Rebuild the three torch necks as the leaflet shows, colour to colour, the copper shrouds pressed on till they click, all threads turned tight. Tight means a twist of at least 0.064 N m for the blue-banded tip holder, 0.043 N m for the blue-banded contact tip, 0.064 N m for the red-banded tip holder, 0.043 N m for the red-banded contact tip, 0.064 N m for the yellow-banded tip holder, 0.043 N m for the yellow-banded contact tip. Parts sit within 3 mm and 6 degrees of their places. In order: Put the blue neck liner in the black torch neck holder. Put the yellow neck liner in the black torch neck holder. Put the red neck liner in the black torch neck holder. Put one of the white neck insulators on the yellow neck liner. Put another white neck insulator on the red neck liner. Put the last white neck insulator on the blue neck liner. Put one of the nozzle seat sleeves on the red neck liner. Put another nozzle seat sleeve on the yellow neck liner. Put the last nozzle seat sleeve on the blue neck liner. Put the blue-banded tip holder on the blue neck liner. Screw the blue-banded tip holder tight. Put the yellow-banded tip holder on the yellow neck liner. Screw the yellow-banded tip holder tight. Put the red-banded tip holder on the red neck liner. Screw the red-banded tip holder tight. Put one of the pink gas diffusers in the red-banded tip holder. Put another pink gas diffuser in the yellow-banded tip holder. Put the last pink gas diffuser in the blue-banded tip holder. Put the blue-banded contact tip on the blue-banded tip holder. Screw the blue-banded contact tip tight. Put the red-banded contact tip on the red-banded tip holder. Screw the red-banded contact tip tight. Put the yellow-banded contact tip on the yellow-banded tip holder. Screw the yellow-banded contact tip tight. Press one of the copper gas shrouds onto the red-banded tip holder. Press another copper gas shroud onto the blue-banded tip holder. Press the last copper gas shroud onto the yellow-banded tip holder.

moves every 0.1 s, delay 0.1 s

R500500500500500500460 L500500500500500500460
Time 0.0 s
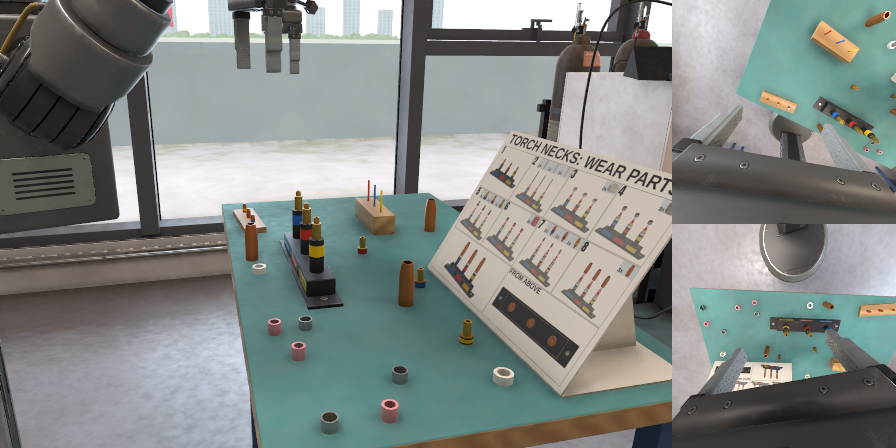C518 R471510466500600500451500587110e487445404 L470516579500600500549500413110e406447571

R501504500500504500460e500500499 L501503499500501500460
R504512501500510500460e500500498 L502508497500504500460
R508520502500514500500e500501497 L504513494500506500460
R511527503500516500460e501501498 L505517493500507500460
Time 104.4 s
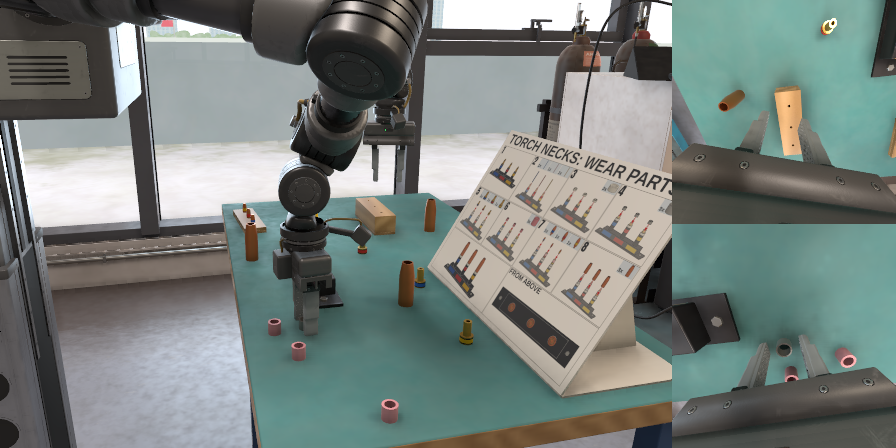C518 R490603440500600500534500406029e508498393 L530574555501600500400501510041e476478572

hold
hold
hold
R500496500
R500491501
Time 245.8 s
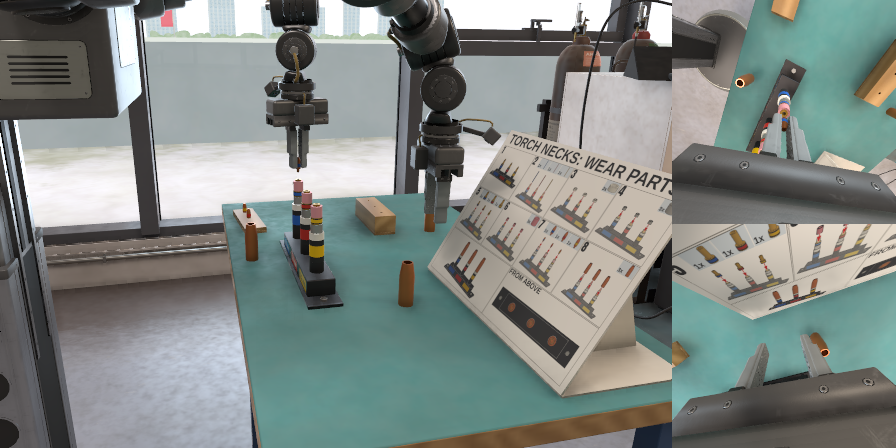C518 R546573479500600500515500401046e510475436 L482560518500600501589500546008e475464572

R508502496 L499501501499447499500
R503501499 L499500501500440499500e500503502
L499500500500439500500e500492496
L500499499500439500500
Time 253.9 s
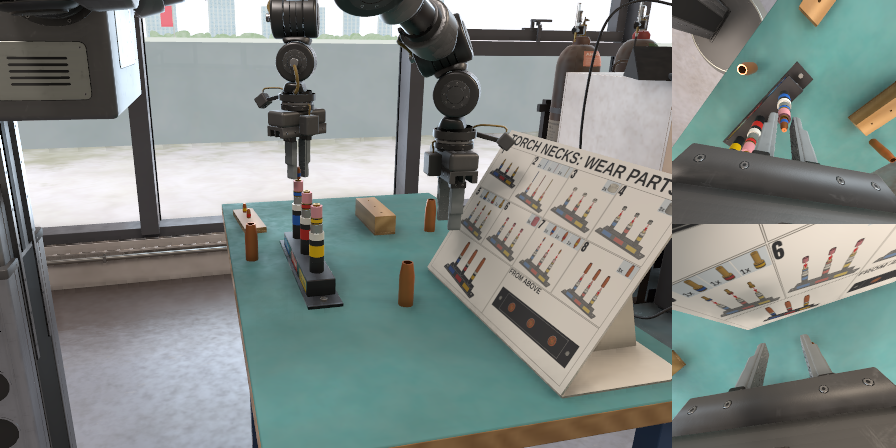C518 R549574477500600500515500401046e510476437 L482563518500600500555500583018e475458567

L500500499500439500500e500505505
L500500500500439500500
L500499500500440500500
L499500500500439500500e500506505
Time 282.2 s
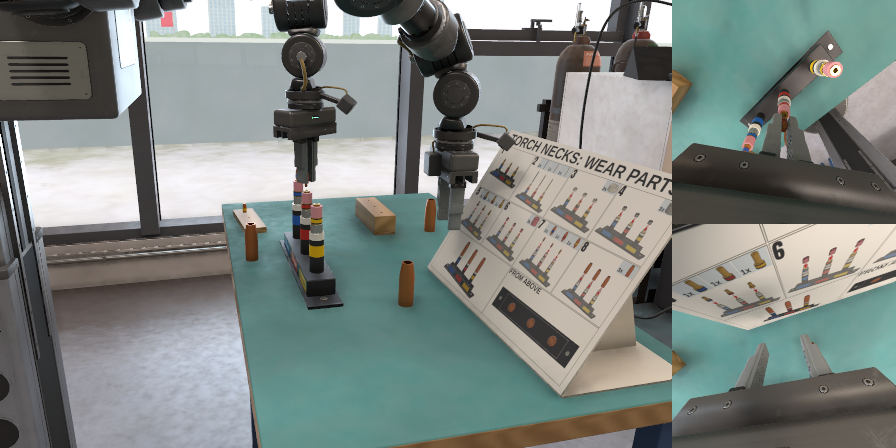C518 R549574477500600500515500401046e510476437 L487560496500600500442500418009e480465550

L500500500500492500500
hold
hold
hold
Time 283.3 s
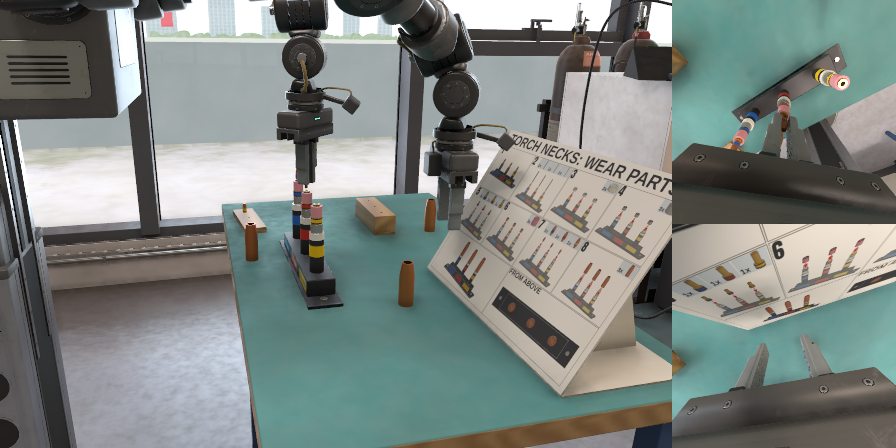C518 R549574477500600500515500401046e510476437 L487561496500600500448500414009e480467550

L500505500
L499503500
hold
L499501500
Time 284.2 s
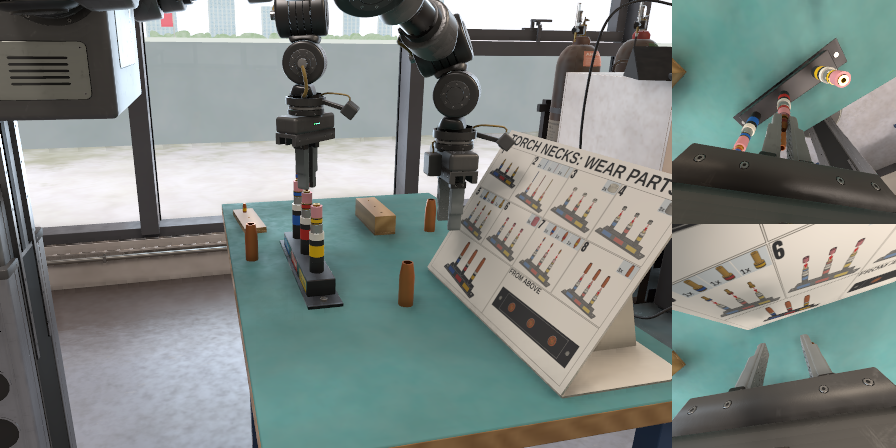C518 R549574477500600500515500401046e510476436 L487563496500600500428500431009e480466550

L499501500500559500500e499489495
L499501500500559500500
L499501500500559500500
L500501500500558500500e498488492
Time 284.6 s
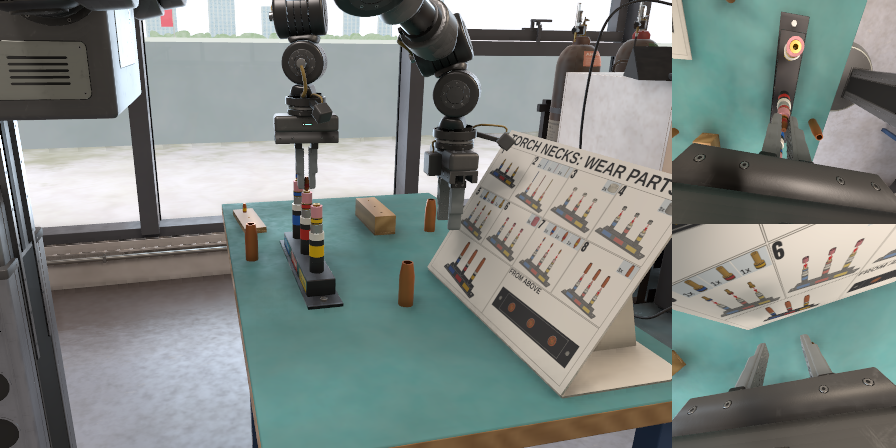C518 R549574477500600500515500401046e510476437 L487563496500600500400500504009e480462548

L500501500500558500500
L500501500500558500500
L500502500500559500500
L500502500500558500500e498489491
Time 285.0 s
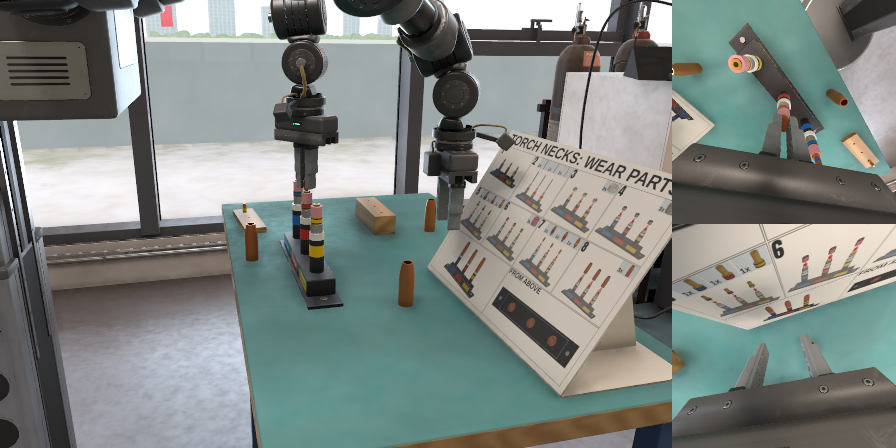C518 R549574477500600500515500401046e510476437 L487563496500600500433500575009e479457546

L500502500500558500500
L500502500500559500500
L500502500500559500500
L500502499500559500500e499497496
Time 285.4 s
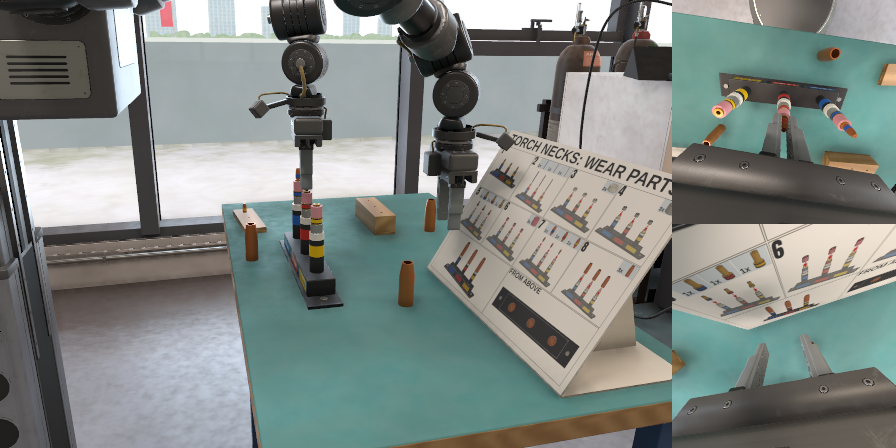C518 R549574477500600500515500401046e510476437 L487563496500600500506500600009e478453542

L500502499500559500500
L500502499500558500500e501503500
L500502499500559500500
L500502499500558500500e500500499
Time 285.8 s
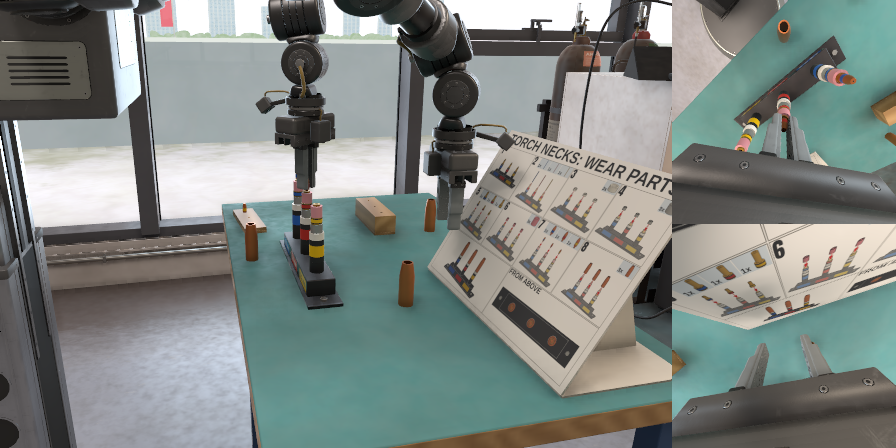C518 R549574477500600500515500401046e510476437 L487563496500600500576500565009e478452542

L500502499500558500500e501503502
L500502499500558500500
L500502499500559500500e501502501
L500502499500559500500e500501499
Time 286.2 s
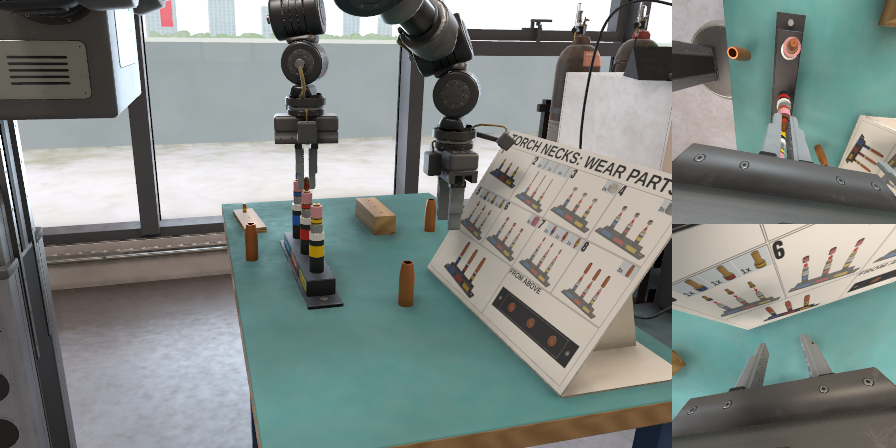C518 R549574477500600500515500401046e510476437 L487563496500600500600500491009e478452541

L500502499500559501500e500501499
L499502499500558501500e501504501
L499502499500559500500
L499502499500559500500
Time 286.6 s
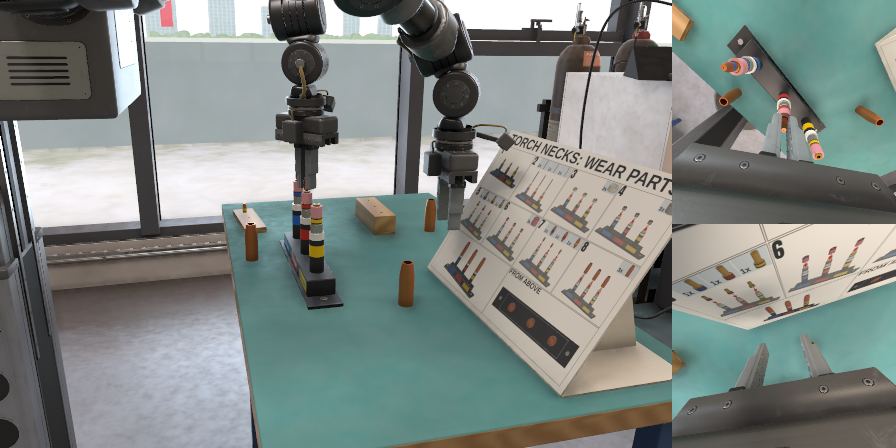C518 R549574477500600500515500401046e510476436 L488563496500600500564500423009e478452542

L499502499500556500500
L499502499500537500500
L499502499500516500500
hold
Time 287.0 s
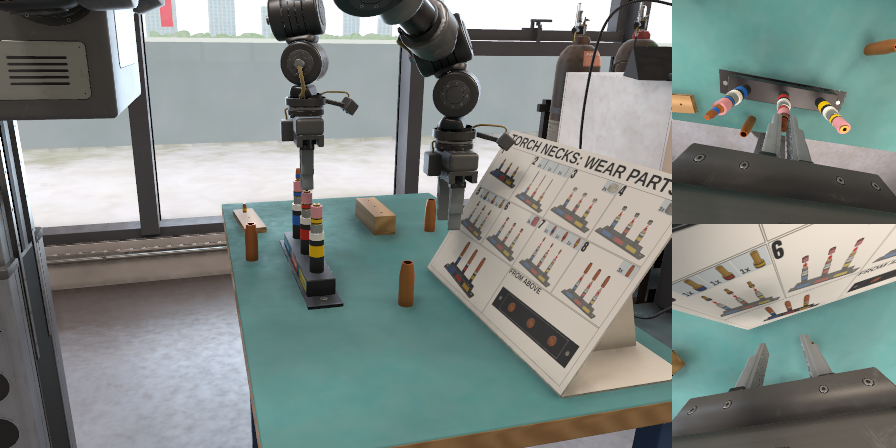C518 R549574477500600500515500401046e510476437 L488563496501600500516500401009e477450540

hold
hold
L499502499500500501509
hold
hold
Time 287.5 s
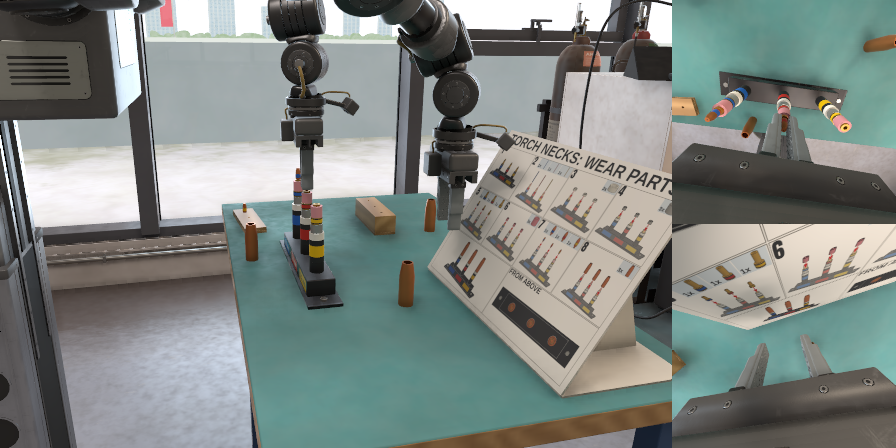C518 R549574477500600500515500401046e510476437 L487563496500600500515500401017e477450539

hold
L500499500500487500500
L500499501500465500500
L500500501500448500500
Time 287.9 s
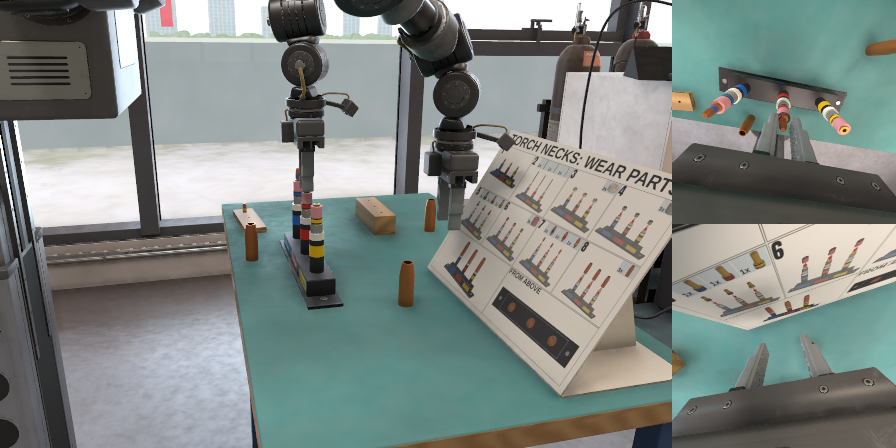C518 R549574477500600500515500401046e510476436 L487563496500600500535500406018e477451540

L500500500500441500500
L500500500500440499500
L500500500500440499500e502509506
L499500500500440500500
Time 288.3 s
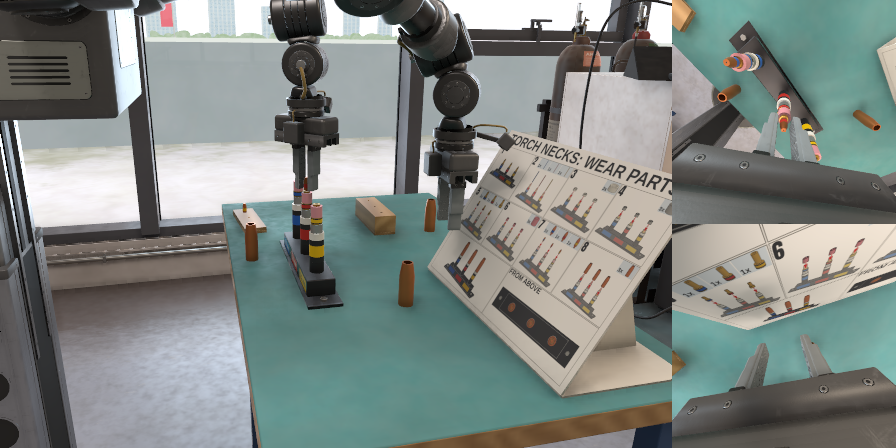C518 R549574477500600500515500401046e510476436 L488564496500600500592500460018e479456544

L499500499500440500500
L499500500500439500500
L500500500500439500500
L500500501500440500500
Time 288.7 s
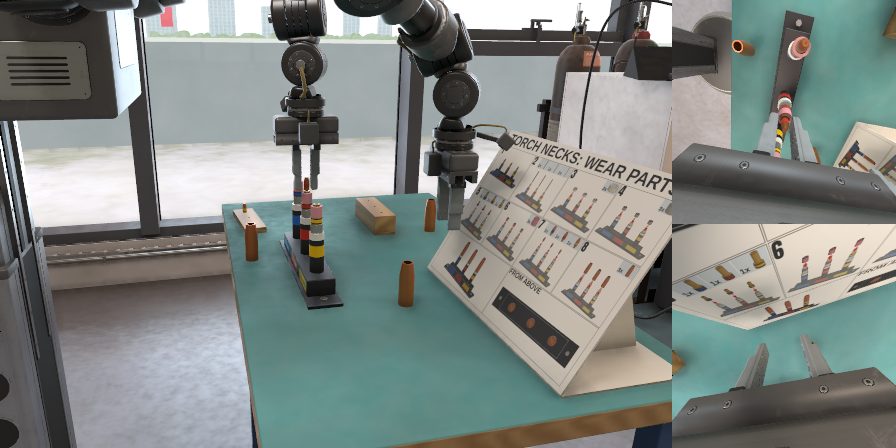C518 R549574477500600500515500401046e510476436 L487563496500600500591500541018e479461547

L500500500500441500500
L500500500500440500500e501508504
L500500500500440500500
L500500500500440500500
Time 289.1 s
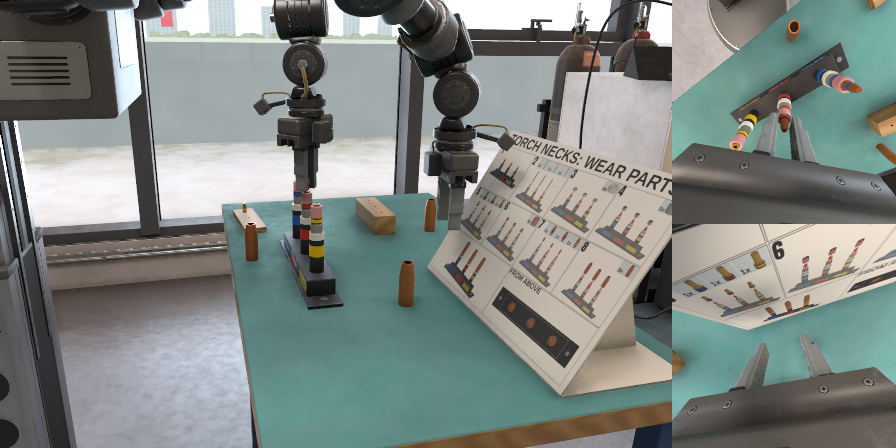C518 R549574477500600500515500401046e510476436 L487563496500600500533500594018e480465549

L499500500500440500500
L499500500500439500500
L500499500500440500500e500500500
L500499500500439500500
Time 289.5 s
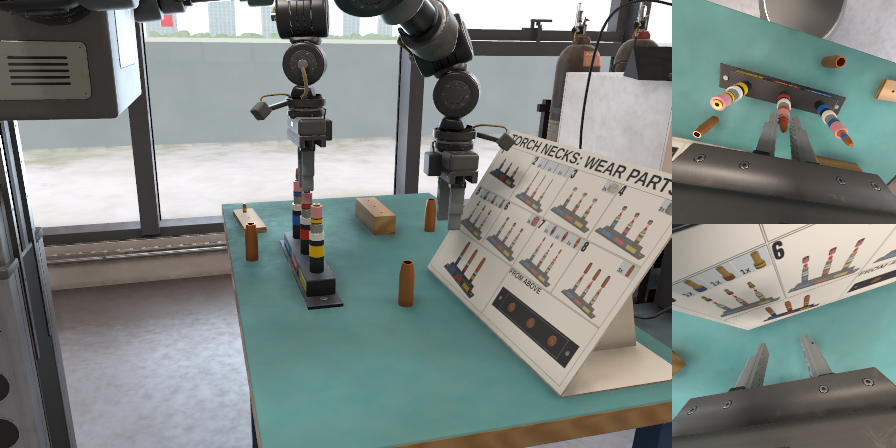C518 R549574477500600500515500401046e510476437 L487563496500600499454500589018e480469551

L500499500501440500500e500498498
L499500500500440500500e500498499
L500500500500440500500e500498500
L500500500500439500500e500501500
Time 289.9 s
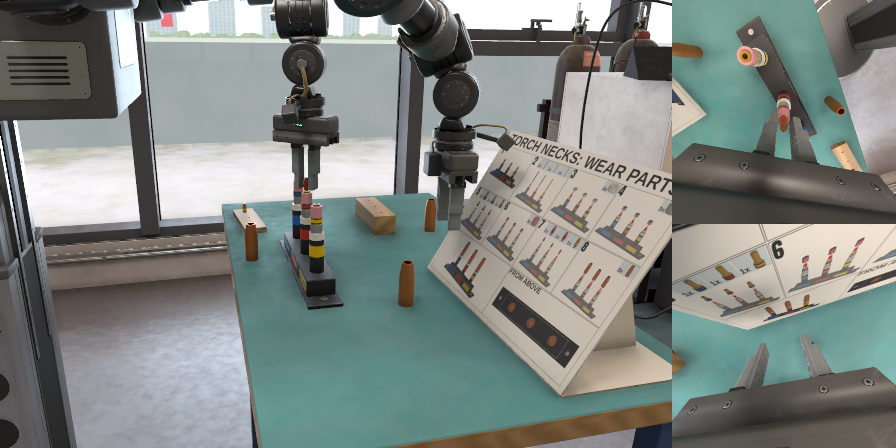C518 R549574477500600500515500401046e510476437 L487563496500600500404500527018e480468551

L500501500500440500500e500498499
L500499500500440500500
L499499500500440500500e500501500
L499500500500440500500e500498500
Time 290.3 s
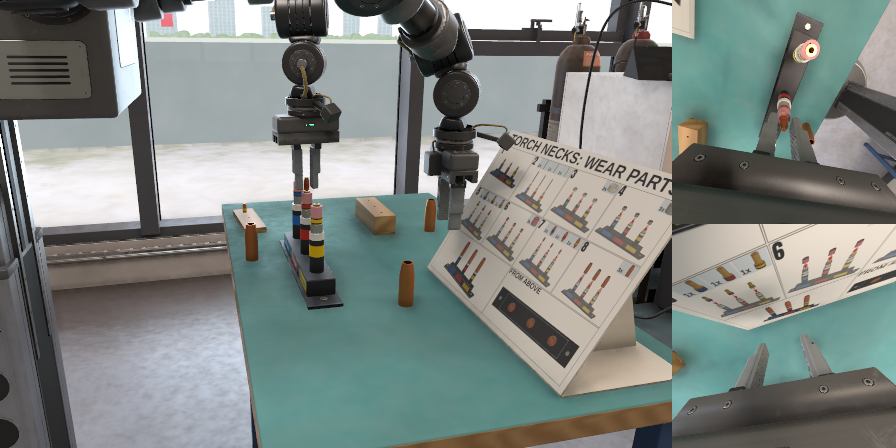C518 R549574477500600500515500401046e510476437 L487563496500600500415500448018e480469551

L500500501500439500500e500499501
L500500501500452500500
L500500500500474500500
hold
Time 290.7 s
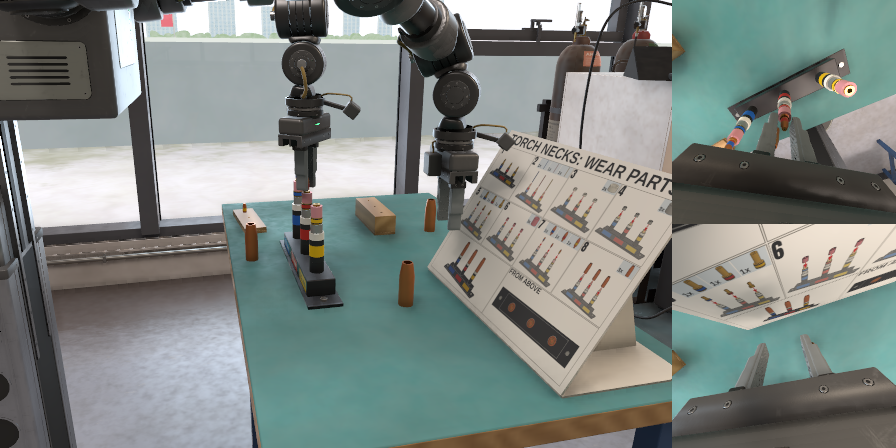C518 R549574477500600500515500401046e510476437 L487563496500600500463500407018e480469551

hold
hold
L499500500500500500489
hold
hold
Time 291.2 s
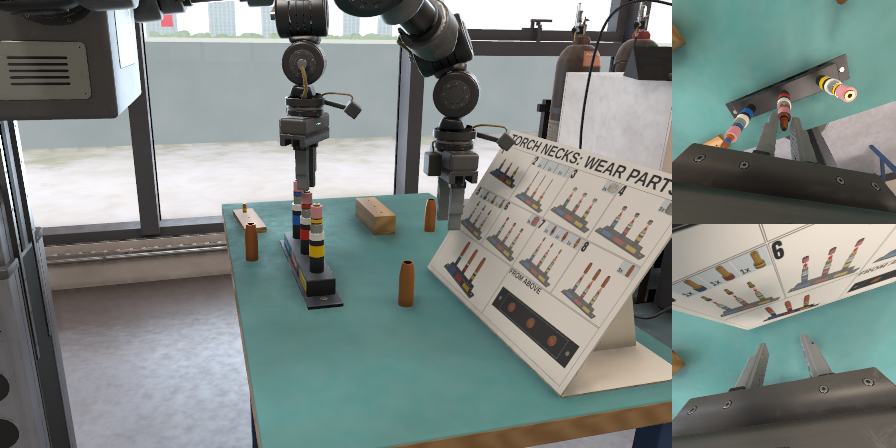C518 R549574477500600500515500401046e510476437 L487563496500600500464500407010e480469551

hold
L500500500500512500500
L500500500500534500500e499491497
L500500500500552500500
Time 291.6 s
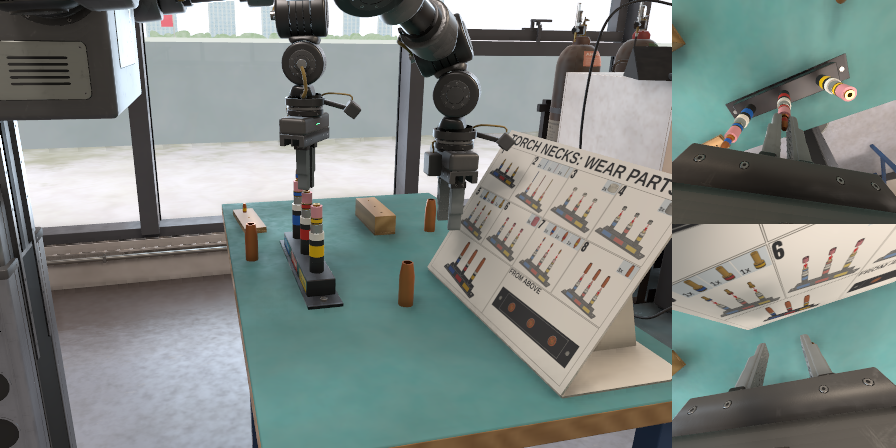C518 R549574477500600500515500401046e510476437 L487563496500600500454500411009e480468551

L500500500500560500500
L500500500500560500500e499488495
L499500500500561500500
L499500500500560500500
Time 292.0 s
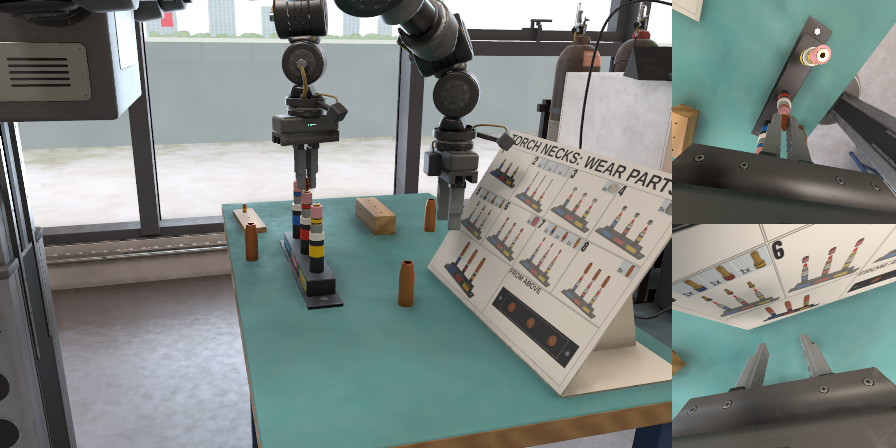C518 R549574477500600500515500401046e510476437 L487563496500600500404500470009e480463549

L499500500500560500500e498488493
L499500500500560500500
L499500500500561500500
L499501500501560500500
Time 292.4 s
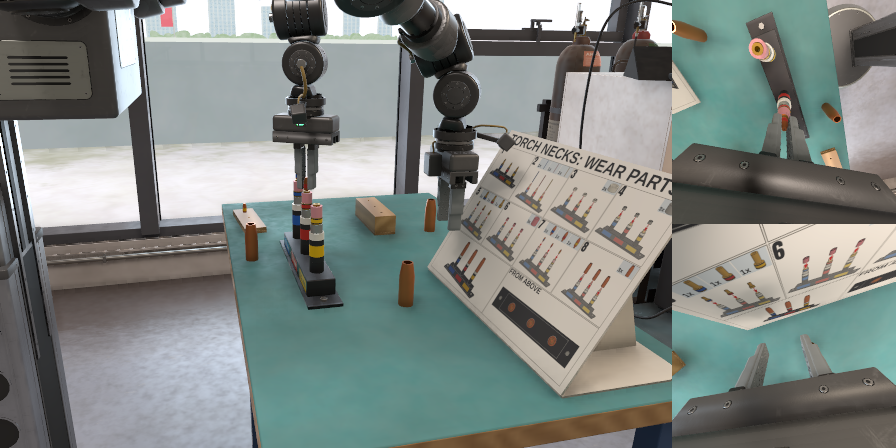C518 R549574477500600500515500401046e510476437 L487563496500600499413500549009e479459547

L499501500501561500500e498488491
L498501500500560500500
L498501500500560500500e497487491
L498501500500561500500
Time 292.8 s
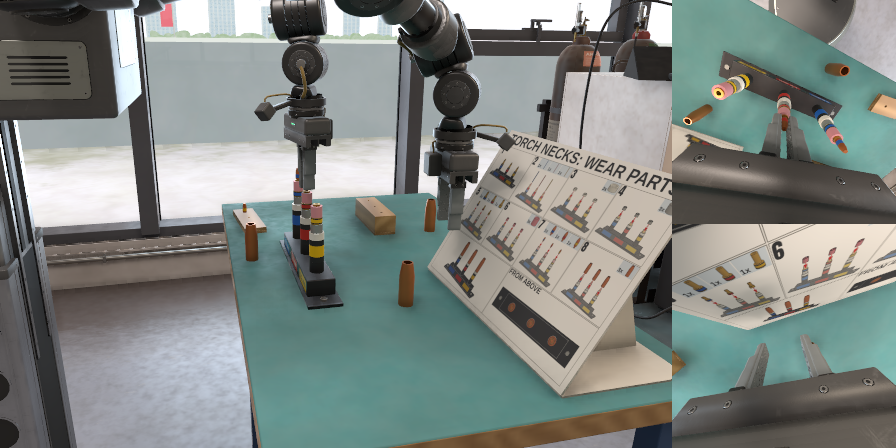C518 R549574477500600500515500401046e510476437 L488563496500600500477500597009e478454543

L498501500500560500500e499496496
L498501501500560500500
L498501501500561500500
L498501501501561500500e500501499
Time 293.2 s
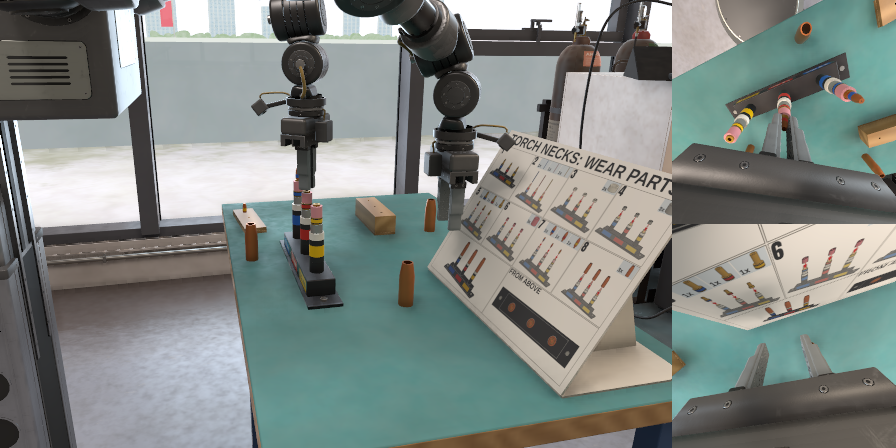C518 R549574477500600500515500401046e510476437 L488563496500600499556500583009e477452541

L498501501501561500500
L498501501500559500500e501504503
L499501501500560500500e501502501
L499501501501560500500e501502501
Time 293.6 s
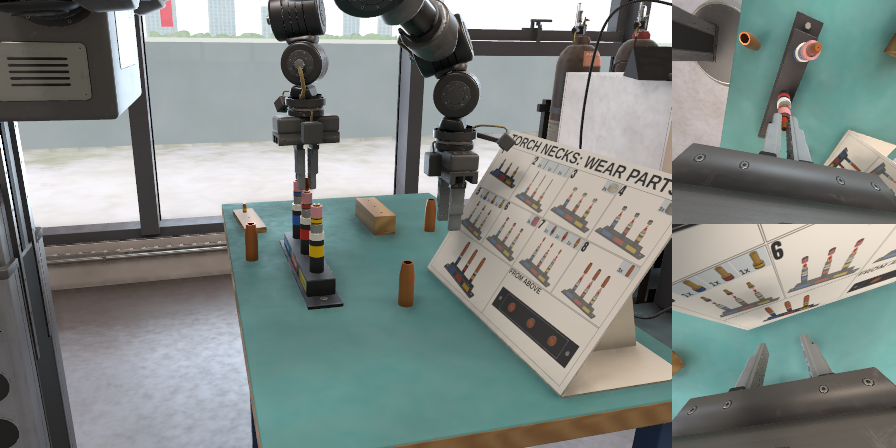C518 R549574477500600500515500401046e510476436 L487563496500600500599500516009e478452542

L499501501501561500500e501503501
L499501501501560500500
L499501501500560501500e501503502
L499501501501560500500
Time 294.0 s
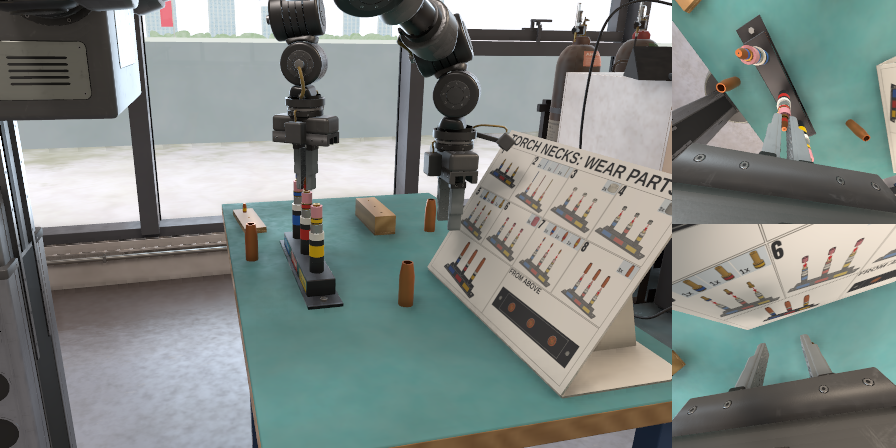C518 R549574477500600500515500401046e510476437 L487563496500600500579500438009e478452542

L499501501500560500500
L500501501501548500500
L500501501501526500500
L500501501500509500500
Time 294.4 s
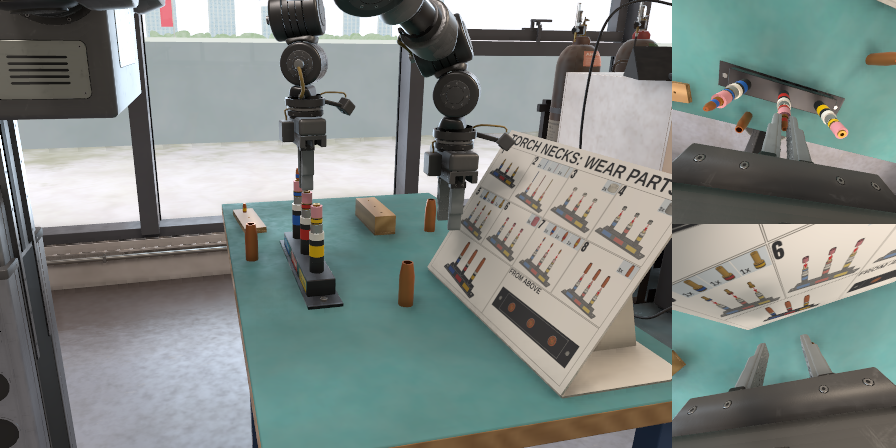C518 R549574477500600500515500401046e510476437 L487563496500600500519500402009e477450540

hold
hold
L500501501501499500509
hold
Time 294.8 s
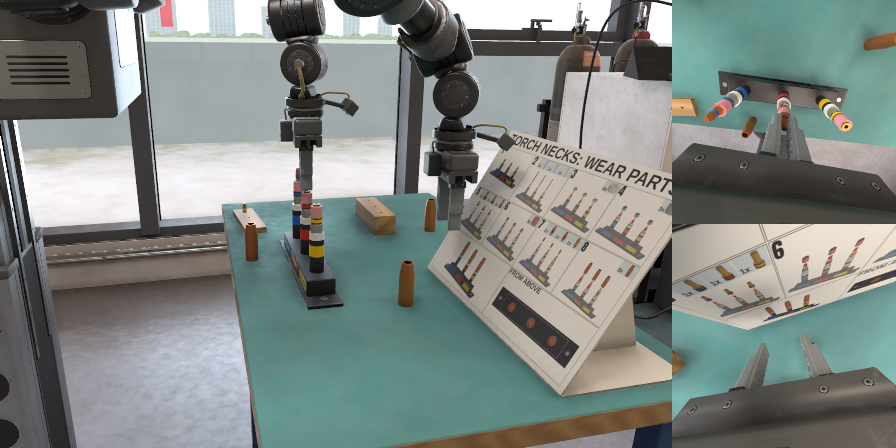C518 R549574477500600500515500401046e510476437 L487563496500600500515500401009e477450540

hold
hold
hold
hold
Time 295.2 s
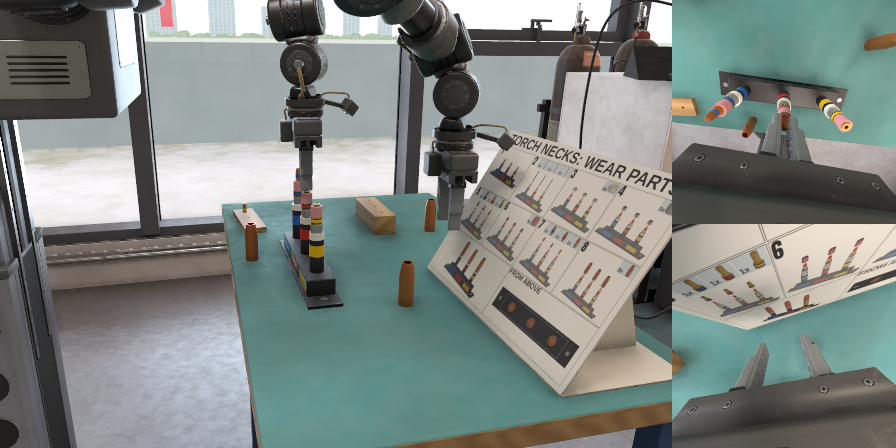C518 R549574477500600500515500401046e510476437 L487563496500600500515500401009e477450540

L500500500
hold
L500499499500496500500
L500500500500477500500
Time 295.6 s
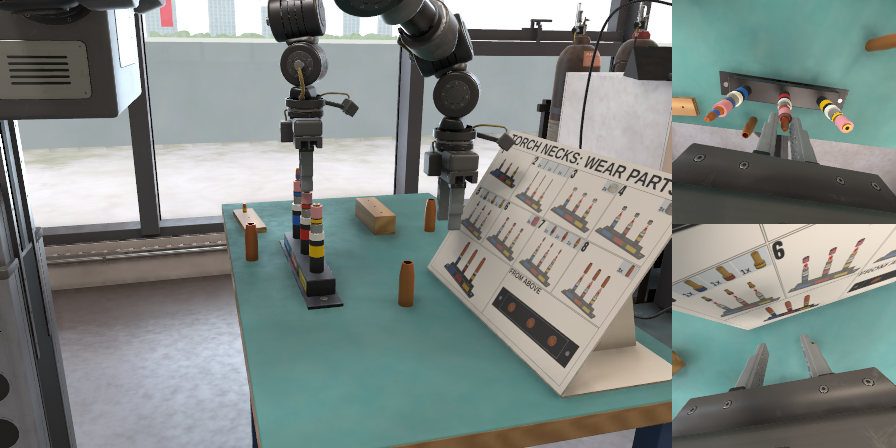C518 R549574477500600500515500401046e510476437 L487564496500600500516500401018e477451540

L500500500499456500500
L500500500499442500500
L500500500500440500500
L499500500500440500500
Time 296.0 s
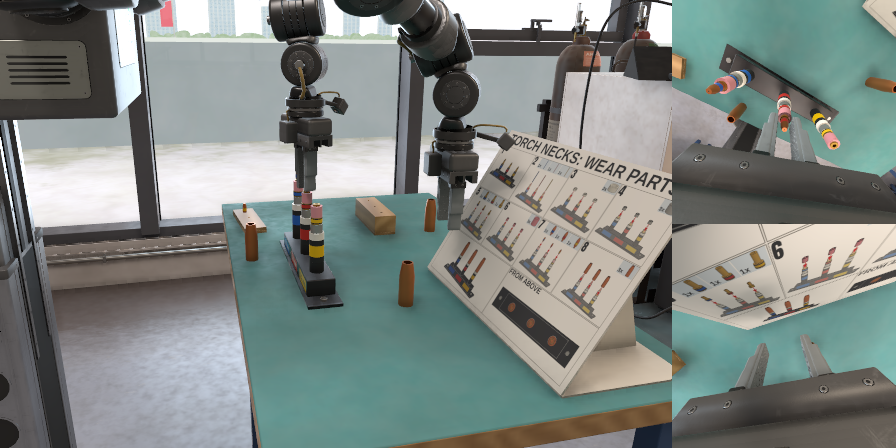C518 R549574477500600500515500401046e510476437 L487564496500600500568500427018e478455544

L499500500500440500500
L499500500500440500500e502511507
L500500500500439500500
L500500500500439500500
